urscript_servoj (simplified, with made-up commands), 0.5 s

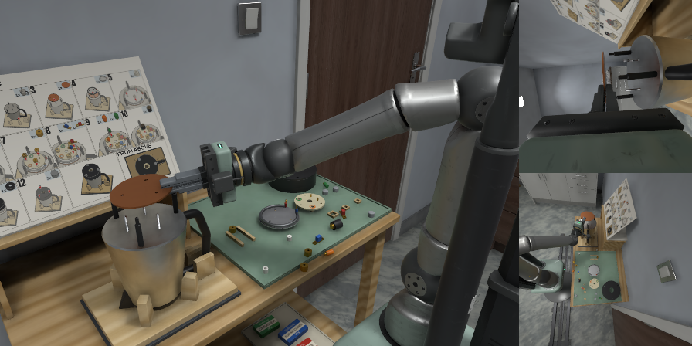R joints 2 -9 36 128 123 45 -41, 362 408 269, 33 94 -9, -1 -9 -100, 3. Torso joints 309. Base. Camera -246 680 620, 70 -56 -45, -63 -78 0
servoj([0.0264, -0.1605, 0.6367, 2.2358, 2.1458, 0.7869, -0.7107])
rq_move(249)
set_torso([0.309])
set_base([0.000, 0.000, 0.0000])

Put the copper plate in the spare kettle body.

servoj([0.0247, -0.1760, 0.7506, 2.3207, 2.5931, 0.7465, -1.0151])
rq_move(255)
